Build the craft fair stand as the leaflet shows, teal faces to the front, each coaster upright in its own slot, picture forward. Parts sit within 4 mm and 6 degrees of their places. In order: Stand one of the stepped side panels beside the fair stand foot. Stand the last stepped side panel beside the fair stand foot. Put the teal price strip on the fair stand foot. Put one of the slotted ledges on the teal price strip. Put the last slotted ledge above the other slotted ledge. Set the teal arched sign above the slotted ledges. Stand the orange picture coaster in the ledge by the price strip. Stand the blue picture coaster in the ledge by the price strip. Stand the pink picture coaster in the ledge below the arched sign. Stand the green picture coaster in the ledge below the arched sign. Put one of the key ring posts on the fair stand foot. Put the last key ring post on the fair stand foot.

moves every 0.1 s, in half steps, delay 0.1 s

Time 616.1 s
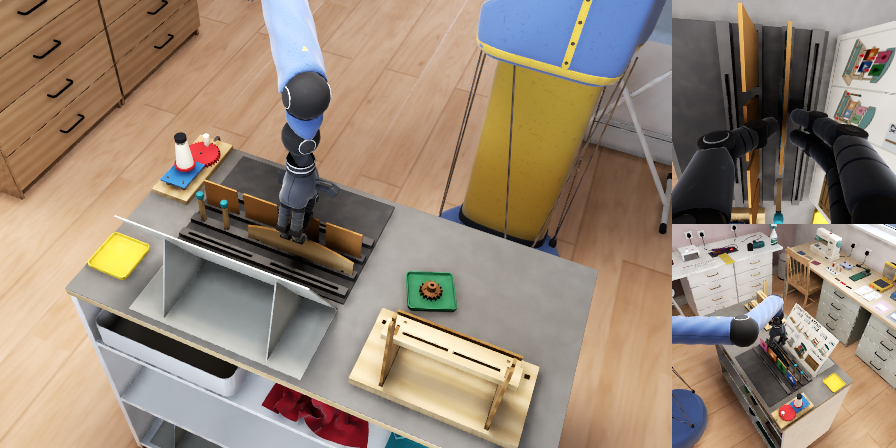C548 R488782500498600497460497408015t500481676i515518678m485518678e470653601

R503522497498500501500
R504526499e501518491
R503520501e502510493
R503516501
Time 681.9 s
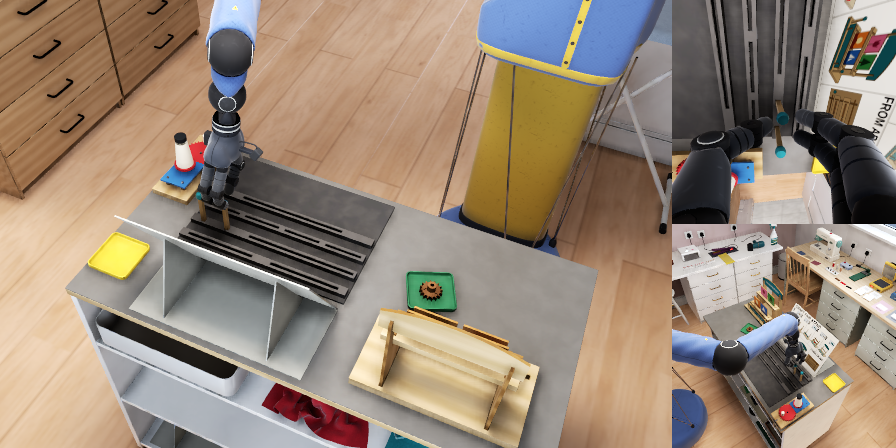C548 R443777520488599490460486409028t500474677i515524678m485524678e460654631

R505522503
R503518503
R503514501
R503508501
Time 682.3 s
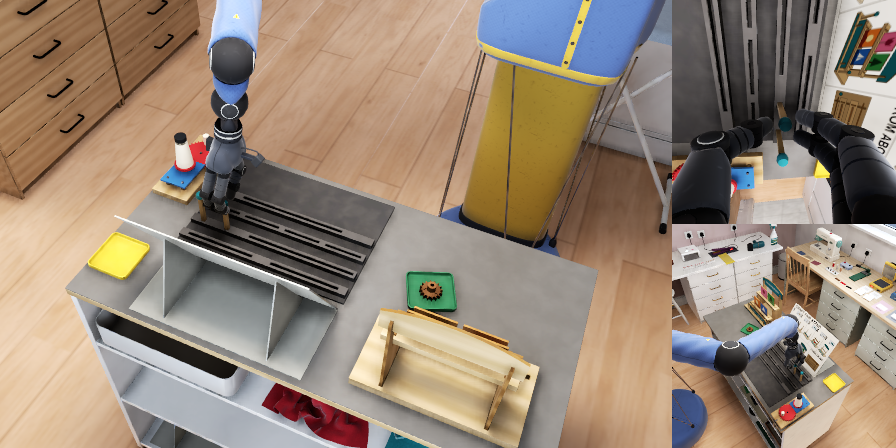C548 R444782521488599490460486409028t500474677i515524678m485524678e460656630

hold
hold
Rt500505500i500495500m500495500
Rt500506500
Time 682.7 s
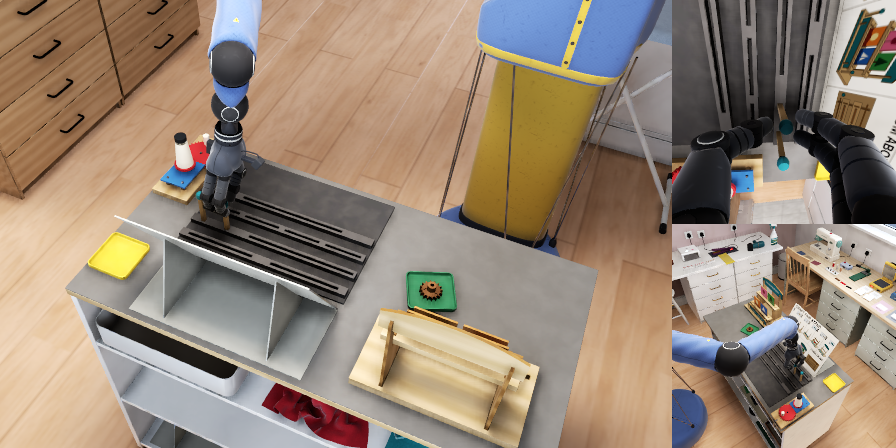C548 R444783521488599490461486409026t500475677i515524678m485524678e460657630

Ri500494500m500495500
Rt500506500i500494500m500494500
Rt500506500i500494500m500495500
Rt500506500i500494500m500494500
